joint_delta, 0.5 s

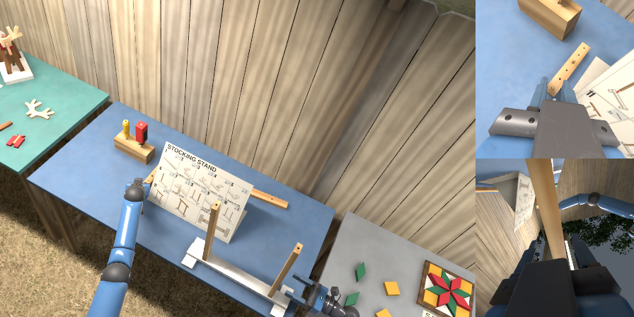R joints 35 34 80 100 -111 116, 569 -310 190, 22 98 0, -98 22 1, 66. L joints 13 56 45 -4 -56 6, 854 409 71, 67 22 -71, 31 -95 -1, 30. Torso joints 492. Base. Camera -49 -55 1544, 64 5 -77, 25 -96 15

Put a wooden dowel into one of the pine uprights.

L502498466510539496500 B500500500
